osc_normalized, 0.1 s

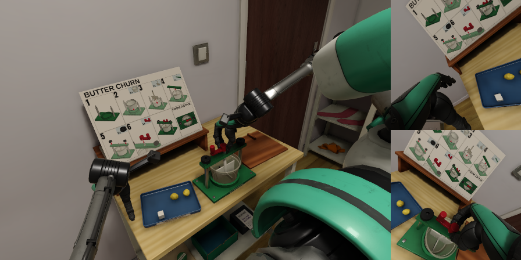R 466 -3 156, 3 5 -100, 100 -2 2, 13, tips 13 32 123, 24 62 125, 6 59 124, -10 43 56, -22 42 51. L 491 357 125, 0 0 -100, -100 -1 0, 96, tips 15 12 123, 21 -106 124, 4 -106 125, -13 -107 122, -28 -104 102. Base. Camera 16 407 601, 71 -47 -52, -59 -80 -8

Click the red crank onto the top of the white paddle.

[0.000, -0.003, -0.011, 0.020, -0.005, 0.000, 1.00, -0.002, -0.010, 0.007, 0.001, 0.007, 0.008, 0.000, 0.000, 0.000, 0.000, 0.000, 0.000, 0.000, 0.000, 0.000, 0.000, 0.000, 0.000, 0.000, 0.000, 0.000, -1.00, 0.000, 0.000, 0.000, 0.000, 0.000, 0.000, 0.000, 0.000, 0.000, 0.000, 0.000, 0.000, 0.000, 0.000, 0.000, 0.000, 0.000, 0.000]
